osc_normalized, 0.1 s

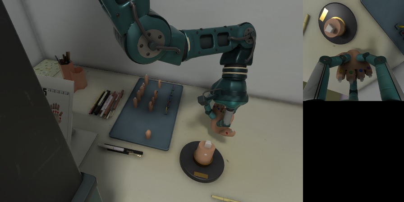R 285 -318 123, 7 -1 -100, 98 20 7, 28, tips 0 -18 150, 15 9 149, -27 16 152. Base. Camera -163 -214 553, 72 19 -67, 28 -96 3

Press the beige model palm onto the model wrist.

[-0.074, 0.012, 0.052, 0.000, 0.001, 0.198, 0.84, 0.000, 0.000, 0.000, 0.000, 0.006, 0.001, 0.000, 0.000, 0.000, 0.000, 0.000, 0.000]
